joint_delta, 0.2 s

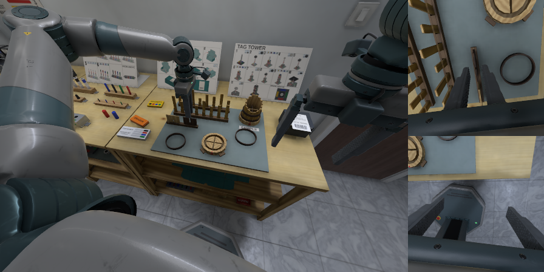R joints 108 35 -75 130 -62 99 -81, 399 -129 244, 0 0 -100, 0 -100 0, 128. L joints 114 49 -115 111 102 -78 -23, 565 282 103, 0 0 -100, -99 -17 0, 25. Torso joints 599. Base. Camera 127 30 520, 60 24 -76, 37 -93 0

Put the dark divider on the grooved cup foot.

L473501492506469524509500 B500500500
